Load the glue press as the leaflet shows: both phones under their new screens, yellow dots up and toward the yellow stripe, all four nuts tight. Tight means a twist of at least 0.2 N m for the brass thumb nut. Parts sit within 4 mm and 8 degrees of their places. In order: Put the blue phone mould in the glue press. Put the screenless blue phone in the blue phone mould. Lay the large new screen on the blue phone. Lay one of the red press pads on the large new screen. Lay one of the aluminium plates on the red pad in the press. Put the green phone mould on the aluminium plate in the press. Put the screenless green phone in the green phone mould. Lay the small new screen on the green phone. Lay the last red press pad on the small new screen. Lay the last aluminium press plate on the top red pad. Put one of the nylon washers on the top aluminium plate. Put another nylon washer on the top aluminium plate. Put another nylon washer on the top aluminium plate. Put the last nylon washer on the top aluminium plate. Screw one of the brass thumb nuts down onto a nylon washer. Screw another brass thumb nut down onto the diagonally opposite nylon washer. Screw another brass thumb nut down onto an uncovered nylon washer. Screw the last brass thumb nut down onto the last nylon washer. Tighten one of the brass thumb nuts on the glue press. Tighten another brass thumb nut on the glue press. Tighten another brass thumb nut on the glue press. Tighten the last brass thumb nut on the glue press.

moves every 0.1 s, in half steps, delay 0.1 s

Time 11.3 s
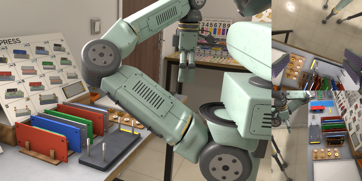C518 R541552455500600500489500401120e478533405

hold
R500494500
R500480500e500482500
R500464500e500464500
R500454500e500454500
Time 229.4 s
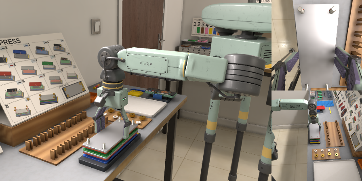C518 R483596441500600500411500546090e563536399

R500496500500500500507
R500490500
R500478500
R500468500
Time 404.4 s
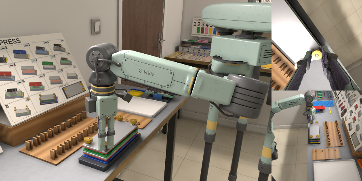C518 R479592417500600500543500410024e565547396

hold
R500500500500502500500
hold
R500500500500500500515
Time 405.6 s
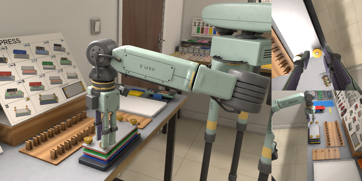C518 R479588418500600500573500431035e565544396

R509494541500416500500e503466510
R511496556500398500500e504458512
R511498567500386500500e501454515
R511500567502386501500e501456517
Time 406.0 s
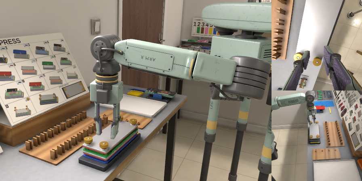C518 R480587425500600500598500481035e566537398

R514500566502384501500
R514500564502386501500
R512500563502388501500e489478513
R511500561502394501500e485494508
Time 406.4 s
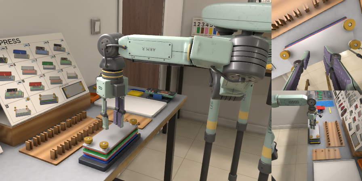C518 R483587441500600499574501567035e566527403

R511500561503394499500e482496509
R511498561501394498500e478500508
R511498561500394500500e476498509
R511500561500392500500e476498509
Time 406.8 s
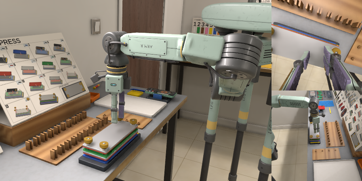C518 R486587454500600500505500600035e562526404

R511506554500394500500e477504507
R509514543502392501500e468538494
R505520529502396501500e466566482
R504524514503416499500e472566482
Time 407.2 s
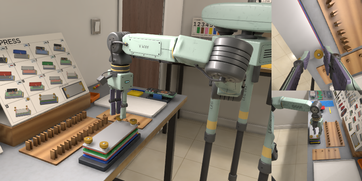C518 R488588464500600499441500581035e557528405

R501520503501446498500e488534492
R500510500500474500500e496510499
hold
hold
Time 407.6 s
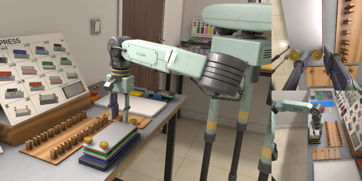C518 R488592466500600500413500549035e553536403

R500500500500546500477
R500500500500590500500
R500500500500612500500
R500500500500610500500
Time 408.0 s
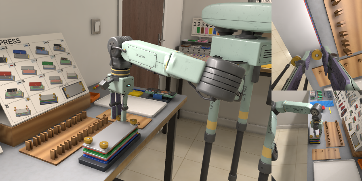C518 R488592465500600500439500580025e552540402

R500500500500612500500
R500500500500610500500e496508499
R500500500500614500500
R500500500500614500500e500500500
